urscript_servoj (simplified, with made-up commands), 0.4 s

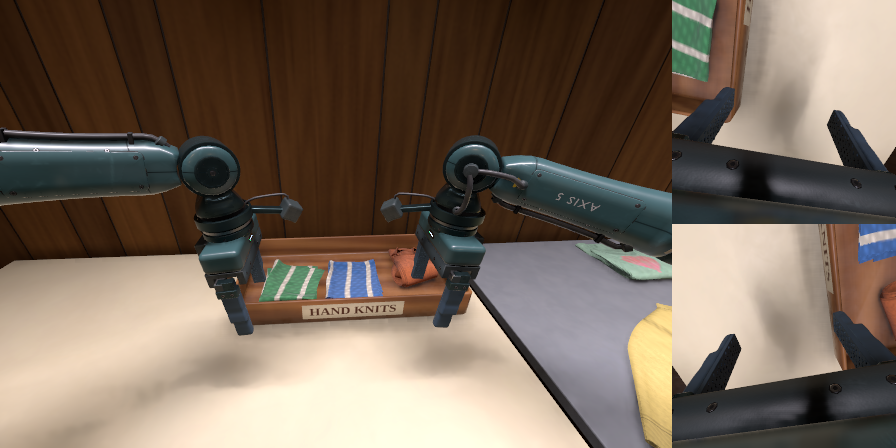R joints 95 46 -80 106 -80 98 -28, 438 -175 913, 0 9 -100, 100 -2 0, 96. L joints 118 33 -108 102 114 -78 -26, 442 102 916, 1 -10 -100, -100 0 -1, 97. Torso joints 256. Base. Camera 120 -6 1212, 88 -6 -47, -7 -100 0
right: servoj([1.6583, 0.8072, -1.3938, 1.8467, -1.3991, 1.7039, -0.4877])
right: rq_move(32)
left: servoj([2.0572, 0.5777, -1.8927, 1.7840, 1.9904, -1.3594, -0.4591])
left: rq_move(30)
set_torso([0.256])
set_base([0.000, 0.000, 0.0000])

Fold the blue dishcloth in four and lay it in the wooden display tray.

right: servoj([1.7018, 0.8934, -1.3908, 2.0307, -1.3633, 1.7801, -0.3858])
right: rq_move(1)
left: servoj([2.1662, 0.8273, -1.9475, 2.0096, 1.9638, -1.4770, -0.4820])
left: rq_move(0)
set_torso([0.255])
